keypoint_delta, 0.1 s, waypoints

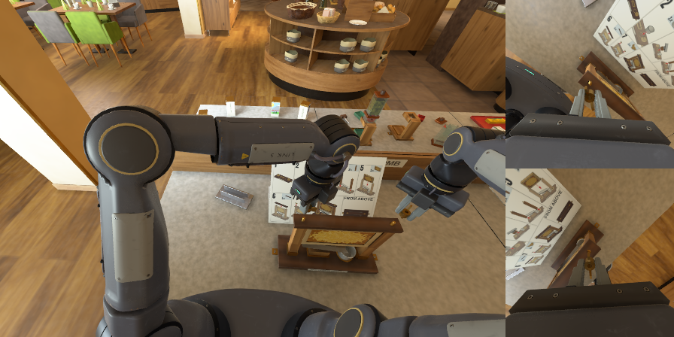R 394 470 269, 0 100 0, 66 0 -75, 19. L 143 465 284, 0 100 0, 84 0 55, 18. Base. Camera 1584, 0 75 67, 100 0 0

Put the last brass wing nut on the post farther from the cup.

R499521502513500486488500514 L500500500485500490515500510 B500500500
